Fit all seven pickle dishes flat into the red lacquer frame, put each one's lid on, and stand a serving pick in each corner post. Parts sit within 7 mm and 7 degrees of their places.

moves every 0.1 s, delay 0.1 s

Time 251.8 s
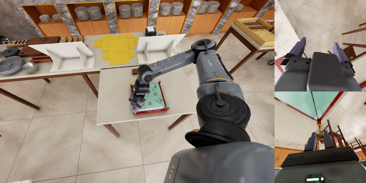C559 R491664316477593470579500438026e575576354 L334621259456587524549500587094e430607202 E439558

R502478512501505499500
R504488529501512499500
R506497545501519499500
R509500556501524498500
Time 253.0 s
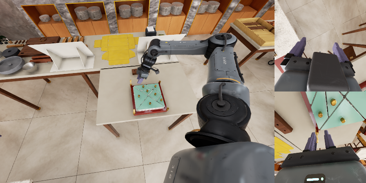C559 R501656376471596499501500400029e586567351 L334621259456587524549500587094e430607202 E439558

R511500562500527497500
R511500563500527497500e475508508
R511500562499527497500e467507509
R511500561499526497500
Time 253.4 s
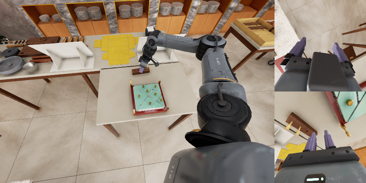C559 R506656404477597509460499408029e578571354 L334621259456587524549500587094e430607202 E439558

R509502550499522498500
R505505532500515498500
R503509517500508499500
R500514507e488503500
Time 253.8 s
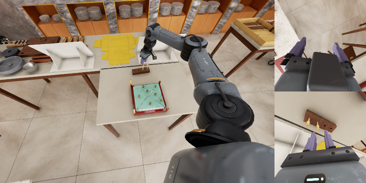C559 R511657426484598513433499426029e561574357 L334620259456587524549500587094e430607202 E439558

R500514502501500499500e495502500
R500509500
R499505500
hold
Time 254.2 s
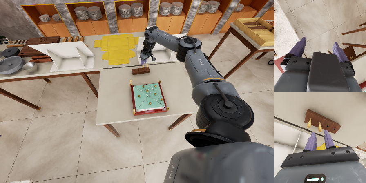C559 R511662427485598514431500427029e558575357 L334621259456587524549500587094e430607202 E439558

hold
hold
hold
R500502500
R500505500
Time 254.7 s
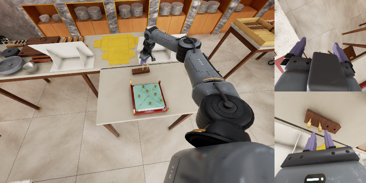C559 R511662428485598514431500427029e558576357 L334621259456587524549500587094e430607202 E439558

R500511500500501500500
R500516500
R499518500
R500517500500500500471
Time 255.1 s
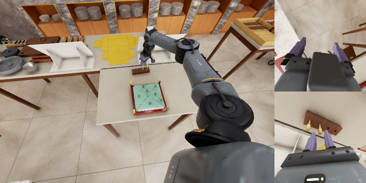C559 R511667427485598514431500428029e556578357 L334621259456587524549500587094e430607202 E439558

R500512500
R501507500
hold
hold
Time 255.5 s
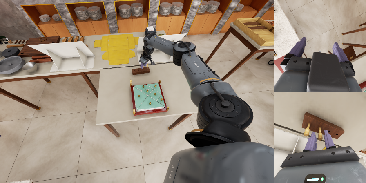C559 R511673428485598514431500428029e554580356 L334621259456587524549500587094e430607202 E439558

hold
hold
hold
hold
R500494500
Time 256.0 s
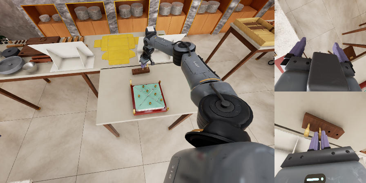C559 R511673427485598514431500428011e554580356 L334621259456587524549500587094e430607202 E439558

R500487500
R500473500
R502462498500499500500
R509462490500497500500
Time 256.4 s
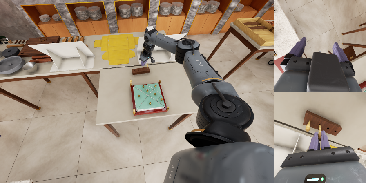C559 R511664427485598515431500428011e557577357 L334621259456587524549500587094e430607202 E439558

R518470479500494500500
R529483466499492500500
R537495457499489500500
R540500453499488501500
